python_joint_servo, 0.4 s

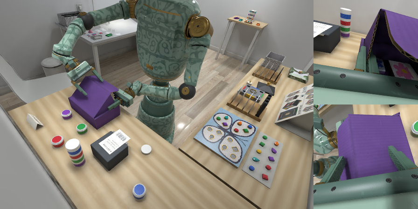R joints 83 25 -94 63 154 -79 -39, 529 -50 962, -24 67 -70, 95 3 -30, 99. L joints 35 20 -79 92 -30 -85 122, 524 66 891, 100 1 -9, 1 -100 -2, 2. Torso joints 363. Base. Camera 886 619 1496, -61 -43 -66, -65 76 10
right.servo_j([1.454, 0.429, -1.642, 1.097, 2.680, -1.377, -0.675])
right.gripper.move(0.099)
left.servo_j([0.618, 0.354, -1.377, 1.607, -0.526, -1.477, 2.131])
left.gripper.move(0.002)
torso.move(0.363)
base.move(0.000, 0.000, 0.000)

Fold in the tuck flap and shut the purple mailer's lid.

right.servo_j([1.499, 0.486, -1.594, 1.226, 2.561, -1.368, -0.550])
right.gripper.move(0.103)
left.servo_j([0.631, 0.372, -1.341, 1.686, -0.387, -1.467, 2.023])
left.gripper.move(0.000)
